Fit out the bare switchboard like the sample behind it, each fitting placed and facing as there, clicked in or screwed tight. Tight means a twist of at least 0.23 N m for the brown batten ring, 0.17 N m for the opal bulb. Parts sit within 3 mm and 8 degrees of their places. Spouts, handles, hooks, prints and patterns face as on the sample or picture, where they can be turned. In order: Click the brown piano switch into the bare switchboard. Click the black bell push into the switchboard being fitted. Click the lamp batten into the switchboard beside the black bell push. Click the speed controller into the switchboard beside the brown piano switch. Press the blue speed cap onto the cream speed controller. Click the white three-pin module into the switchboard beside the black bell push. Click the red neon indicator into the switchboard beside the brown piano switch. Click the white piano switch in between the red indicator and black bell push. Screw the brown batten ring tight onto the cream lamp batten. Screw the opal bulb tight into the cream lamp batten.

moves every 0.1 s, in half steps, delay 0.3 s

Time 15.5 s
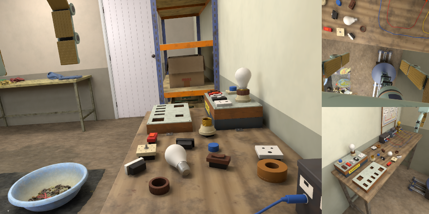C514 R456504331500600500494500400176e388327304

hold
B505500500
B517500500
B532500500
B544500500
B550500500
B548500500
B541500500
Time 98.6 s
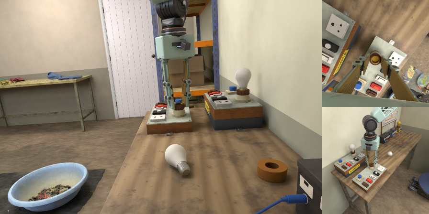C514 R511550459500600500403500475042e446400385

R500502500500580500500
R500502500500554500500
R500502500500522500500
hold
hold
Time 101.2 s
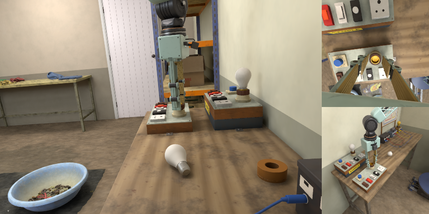C514 R511550459500600500475500403053e446400385

R500500500500420500500
R500500500500418500500
R500500500500418500500
R500500500500420500500
R500500500500420500500
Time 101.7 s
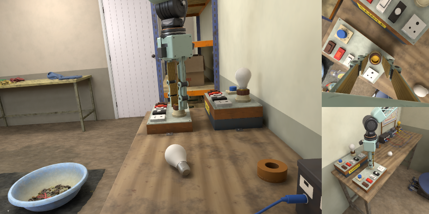C514 R511550459500600500549500413053e446400385

R500500500500418500500
R500500500500418500500
R500500500500418500500
R500500500500420500500
R500500500500420500500
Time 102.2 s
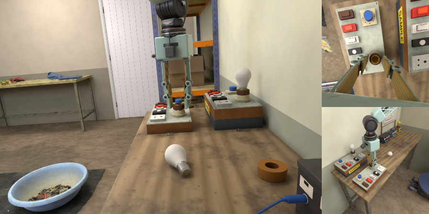C514 R511550459500600500596500472053e446400385

R500500500500420500500
R500500500500418500500
R500500500500418500500
R500500500500420500500
R500502500500420500500
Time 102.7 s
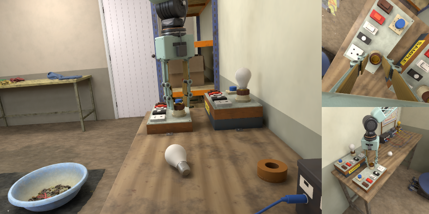C514 R511550459500600500588500547053e446400385

R500502500500420500500
R500500500500418500500
R500498500500418500500
R500500500500418500500
R500500500500420500500
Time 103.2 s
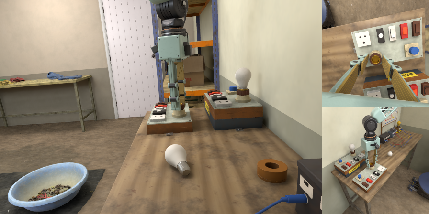C514 R511550459500600500531500595053e447401385

R500500500500420500500
R500500500500418500485
R500500500500438500500
R500500500500474500500
hold
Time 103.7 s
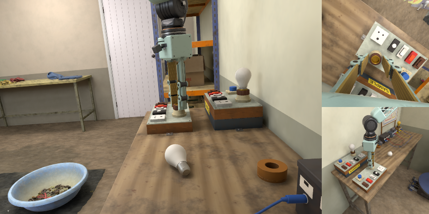C514 R511550459500600500456500590053e446401385

hold
R500500500500522500500
R500500500500556500500
R500500500500576500500
R499500498500582500500
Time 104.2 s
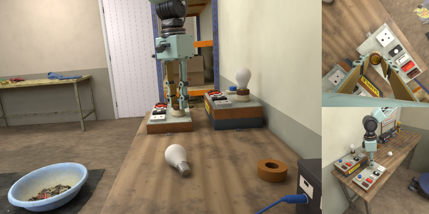C514 R511550459500600500440500580042e446401385

R499500498500582500500
R500500500500580500500
R500500500500580500500
R500500500500582500500
R499500498500582500500
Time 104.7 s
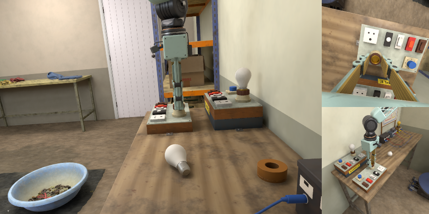C514 R511550459500600500508500600042e446401385

R500500500500582500500
R500500500500580500500
R500500500500580500500
R499500498500580500500
R500500500500582500500
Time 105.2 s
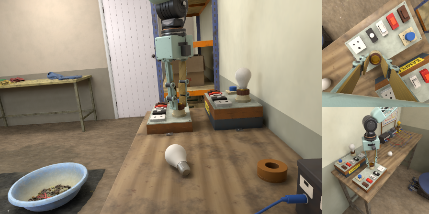C514 R511550459500600500575500566042e447401385

R500500500500582500500
R500500500500582500500
R500500500500582500500
R500500500500580500500
R500500500500580500500
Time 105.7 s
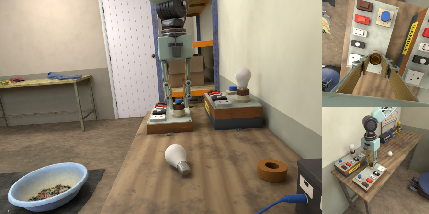C514 R511551459500600500600500495042e447401385

R500500500500580500500
R500500500500582500500
R500500500500582500500
R500500500500582500500
R500500500498580501500
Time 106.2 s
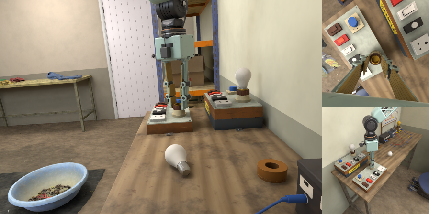C514 R511551459500600500568500427042e447400385

R500500500498580501500
R500500500500582500500
R500500500500582500500
R500500500498580501500
R500500500498582501500
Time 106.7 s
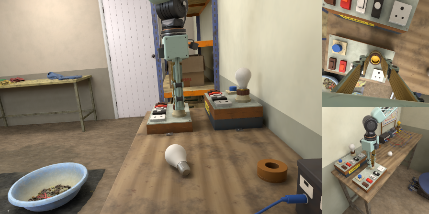C514 R511551459500600500498500400042e447401385

R500500500500582500500
R500500500500580500500
R500500500498580501500
R500500500498582501500
R500500500500582500500
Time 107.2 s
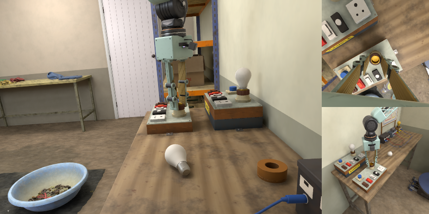C514 R511551459500600501429501430042e446400385

R500500500500580500500
R500500500500580500500
R500500500500582500500
R500500500501582502500
R500500500500566500500
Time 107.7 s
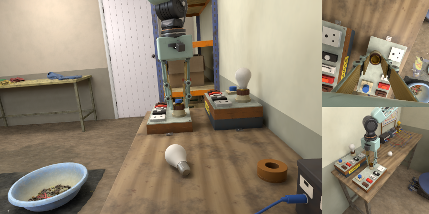C514 R511551459500600500400500499042e446401385

R500500500500534500500
hold
hold
R500500500500500500510
hold
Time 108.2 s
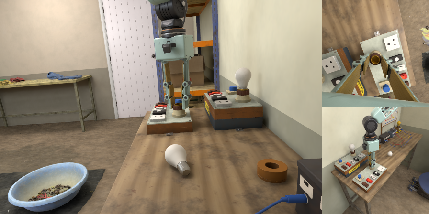C514 R511551459500600500414500550042e446401385

hold
hold
R499500498500496500500
R499500498500470500500
R500500500500438500500
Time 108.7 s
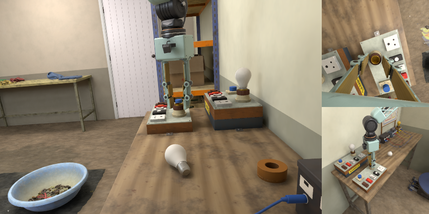C514 R511551459500600500414500551052e446401385

R501500502500422500500
R500500500500420500500
R500500500500420500500
R500500500500418500500
R500500500500418500500
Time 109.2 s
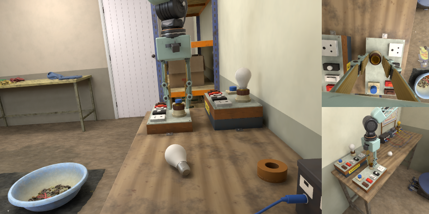C514 R511551459500600500400500507052e446401385

R500500500500418500500
R500498500500420500500
R500500500500420500500
R500500500500420500500
R500500500498426501485
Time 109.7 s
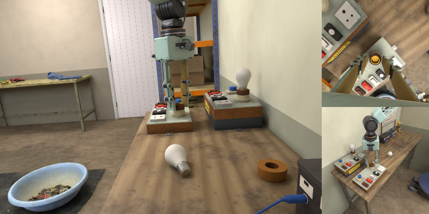C514 R511551459500600500419500441052e446400385

R500500500498454501500
hold
hold
hold
R499500498500500500494
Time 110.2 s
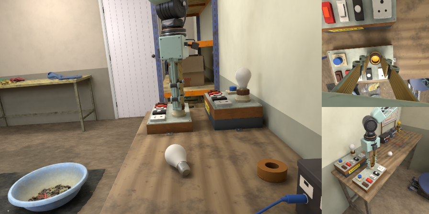C514 R511551459500600500472500404043e446401385

R500500500500504500500
R500500500500524500500
R500500500500548500500
R499502498500562500500
R500502500500564500500
R500502500500562500500
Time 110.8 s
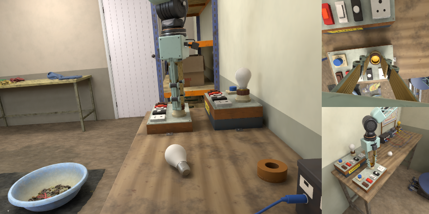C514 R511551459500600500465500406042e447401385

R500502500500558500500
R499502498500550500500
R500500500500542500500
R500500500500540500500
R500500500500542500500
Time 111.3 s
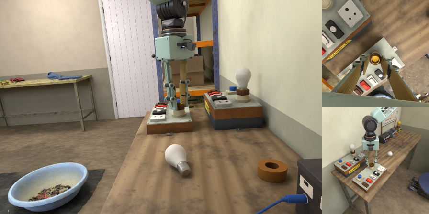C514 R511551459500600500420500440042e447401385

R500500500500544500500
R499500498500546500500
R499500498500548500500
R500500500500544500500
R500500500500530500504
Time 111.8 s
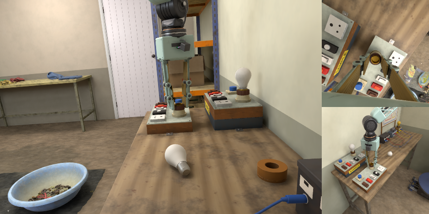C514 R511551459500600500404500472042e447401385

hold
hold
hold
hold
R500500500500504500510
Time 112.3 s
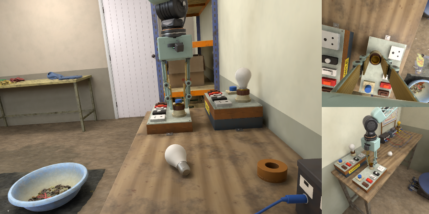C514 R511551459500600500400500498042e446400385

R500500500500504500508
hold
hold
R500490500
R500468497499496498500
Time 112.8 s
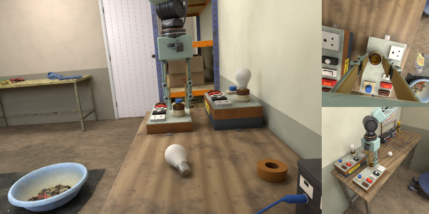C514 R511551459500600500400500499051e446400385

R498456484496478498500
R495458461492456499500
R494476444487442500500
R493488439486438501500
R494498444484438502519
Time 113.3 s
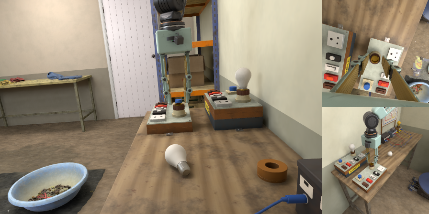C514 R511544457501600499401501489051e445396384

R493502447484438505500
R493504452484438505500
R494502454482436506500
R494504457482438506500
R495506458483438508500
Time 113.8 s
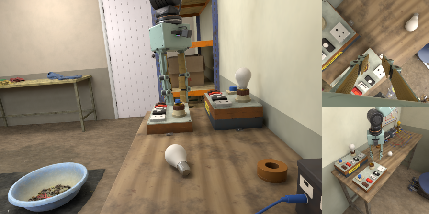C514 R509542441503599489423495436057e443389380

R494506457482438509500
R496504460483440511500
R495504461482440512500
R495502458482440512500
R495504461482440512500
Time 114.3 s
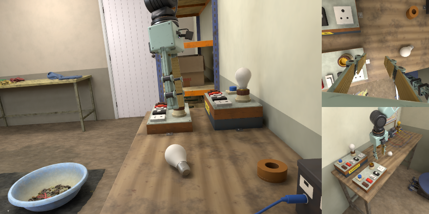C514 R508543430507597478473480406070e442387379

R495504461481440515500
R496504462481442515500
R496502460481442518500
R495502458479442519500
R496502460479442519500
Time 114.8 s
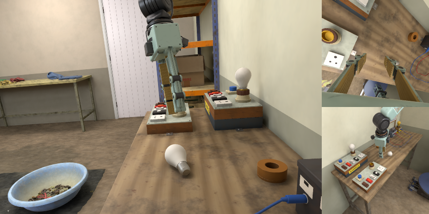C514 R506544419510594468531466411070e440386380

R493504459479444519500
R495502458479444522500
R494504457477444523500
R495504455477446523500
R494504454479448525500
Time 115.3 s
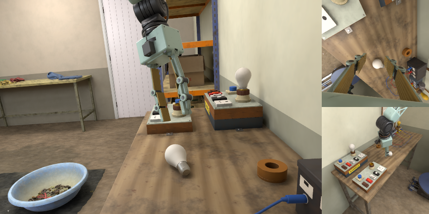C514 R505545408514590458577464448070e439385380

R494504451477448526500
R493508447475448527500
R491512441475448530500
R493518447477458526500
R496524462482472519500
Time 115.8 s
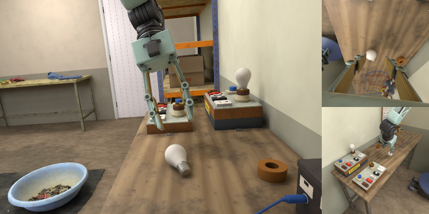C514 R504546395518584449598480501070e439385380

R496522482489486511500
R499512493495494504500
R499502498
hold
hold
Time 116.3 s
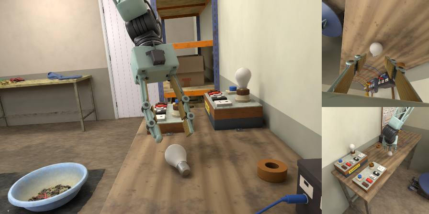C514 R502551385519580442595500531070e441388381

R500518500
R498536501
R500546500
R500544500
R500542500
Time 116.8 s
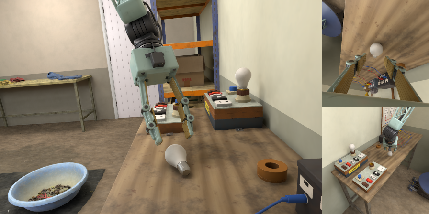C514 R502553385519580442595500531070e441389381

R500538500500500500481
R500524500
R501510502
hold
hold
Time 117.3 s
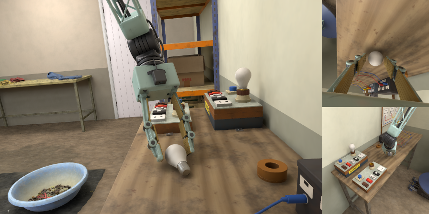C514 R502565385518579441595501531070e444398385

hold
R500500500
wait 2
R501478507504500502500
R503456520507502505500
R508438555517502515500
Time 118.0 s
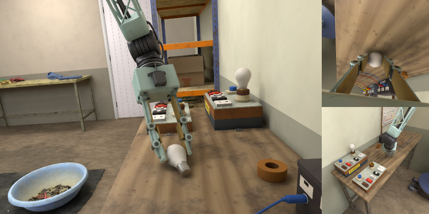C514 R502565385519579442595500531053e445399386

R515440590527502527500
R515440606537502537500
R516448610546500542500
R518452606552496543500
R517452602558492541500
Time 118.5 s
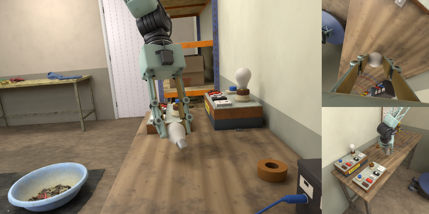C514 R504552399507588454595509531053e444391380

R515452600564488539500
R514452598567488533500
R517452602570488527500
R519450605571486523500
R520454609568486515500
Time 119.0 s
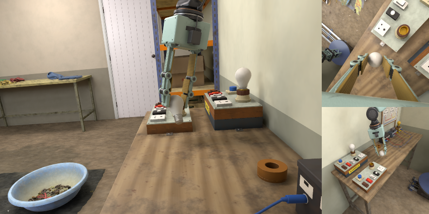C514 R508539427475597497585524546053e455389368

R520466609563488509500
R512494580546494507500
R508518542528498506500
R502522516515500503500
hold
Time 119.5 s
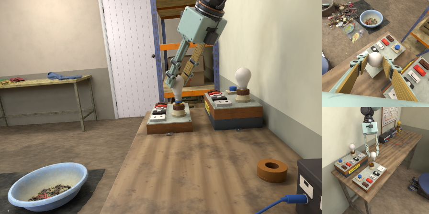C514 R512528454459582541575504566053e465395360

hold
R500502500
R498502501500502500500
hold
R500504500
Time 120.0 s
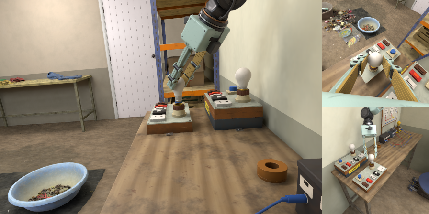C514 R513531458457577548574500567053e469400360

R500514500
R500522500
R500526500
R501520502
R501510502
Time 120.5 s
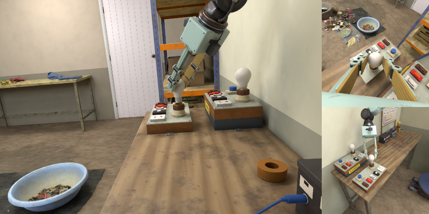C514 R513533458458577548575500566053e469401360

hold
hold
R501506502500500500515
hold
hold
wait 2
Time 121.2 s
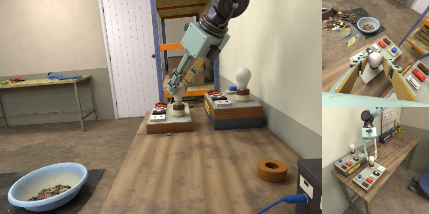C514 R513536458457577548575500567053e470404361

hold
R500498500500486487500
R498498501499464470500
R495496504498442456500
R495498504497430448500
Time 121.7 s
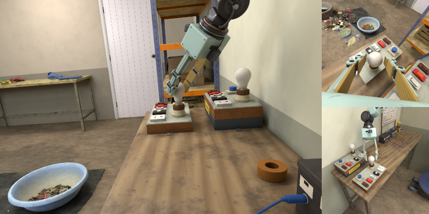C514 R513536458457577548575500566068e470404361

R498496504493422447500
R498496504491416446500
R497498505489414450500
R497496502487414454500
R497498502483420460500
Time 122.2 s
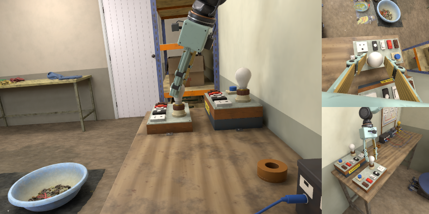C514 R512536458469591528527480594068e461399369

R497498502483426465500
R497498502486446473483
R498498501492474486500
hold
hold
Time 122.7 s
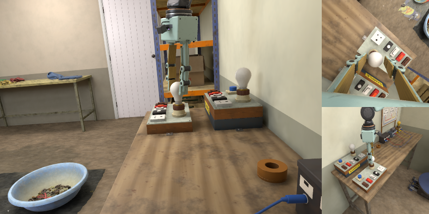C514 R511535459494600504448494585068e447393380

hold
hold
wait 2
R500502500500534500500
R500502500500568500500
R500504500499582498500
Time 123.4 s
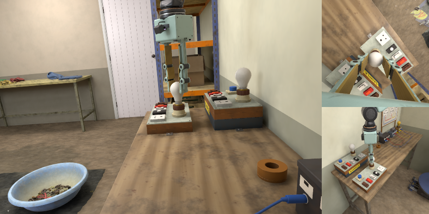C514 R511535459500600500439500579053e444392382

R501502502499582498500
R500502500500582500500
R500502500500582500500
R500502500500582500500
R501502502498582501500
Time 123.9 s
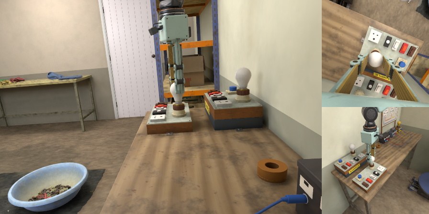C514 R511535459500600500490500599053e443392382

R501502502500580500500
R500502500500580500500
R500502500500582500500
R501502502500582500500
R500502500500580500500
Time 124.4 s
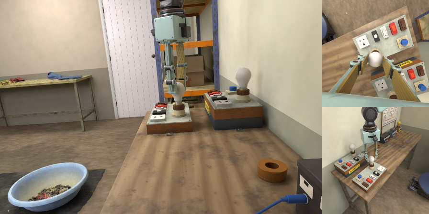C514 R511535459500600500563500578053e443392382

R501502502500580500500
R500502500500580500500
R500502500500582500500
R500502500500582500500
R501502502500580500500
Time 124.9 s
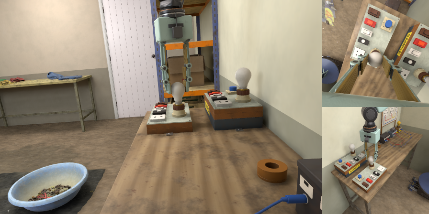C514 R511535459500600500599500512053e444393382

R501502502500580500500
R500502500502582499500
R500502500502582499500
R500502500500580500500
R501502502500580500500
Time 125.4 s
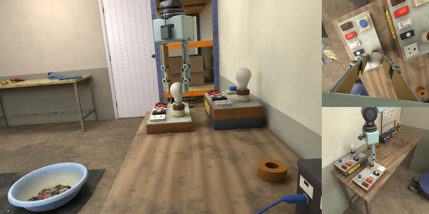C514 R511535459500600499580500440053e444393382

R500502500500582500500
R500502500500582500500
R500502500500580500500
R500502500500580500500
R501502502500582500500
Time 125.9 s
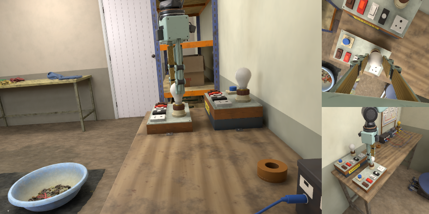C514 R511535459500600500515500401053e444393382

R501502502500582500500
R500502500500582500500
R500502500500580500500
R500502500500580500500
R500502500500580500500
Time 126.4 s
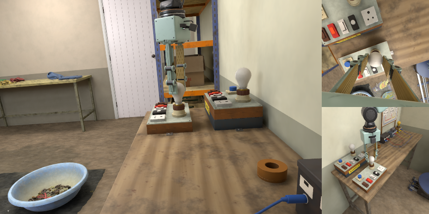C514 R511536459500600500442500419053e444393382

R500502500500582500500
R501502502500582500500
R500502500500582500500
R500502500502582499500
R500502500502580499500
